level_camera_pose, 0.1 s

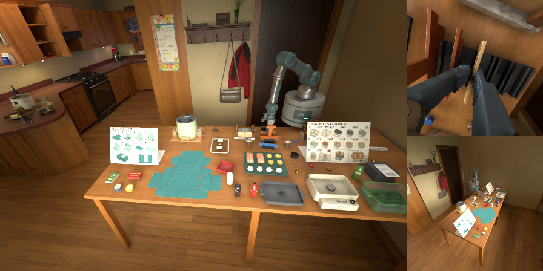R 541 901 1391, -1 100 0, 14 0 99, 12. Base. Camera 1730, -4 55 84, 100 7 0
R635725598499600500514500599012 B500500500

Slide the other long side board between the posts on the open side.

R635726597499600500514501599012
